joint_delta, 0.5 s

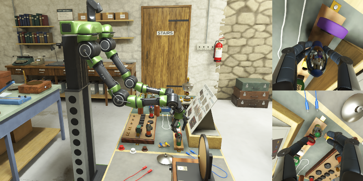R joints 7 27 70 30 -70 130, 684 -240 138, 0 0 -100, -76 -65 0, 50, tips 0 -34 145, 12 33 146, -12 33 147. L joints -7 27 55 -24 -47 -142, 684 181 46, 0 0 -100, 94 34 0, 26, tips 0 22 145, 12 -21 146, -12 -22 146. Torso joints 729. Base. Camera 576 -1546 801, -13 95 -29, 99 14 -1

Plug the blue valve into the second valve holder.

R500500501500500500501t500500500i500500500m500500500 L497484553510465485481t500471486i500524491m500526490 B500500500
